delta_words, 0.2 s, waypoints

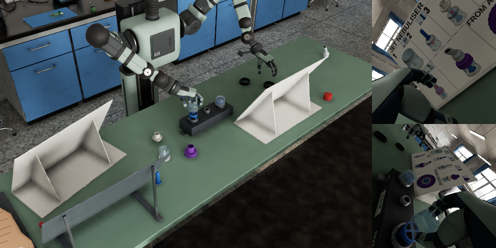R 31 965 1340, 25 97 1, 96 -25 6, 39, tips 12 12 104, 20 64 105, 5 64 105, -8 36 47. L 403 978 1631, 19 97 -17, -75 25 61, 70, tips 12 2 105, 20 -81 105, 5 -81 105, -8 -34 55. Base. Camera 1097, 0 62 78, 100 0 0

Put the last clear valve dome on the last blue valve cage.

R near 1 close 15t502514498i499493499m500493498r500500500 L right 18 down 8 away 24 tipaway 3 ccw 7 tipleft 5t500499500i500500500m500501500r500500500 B500500500
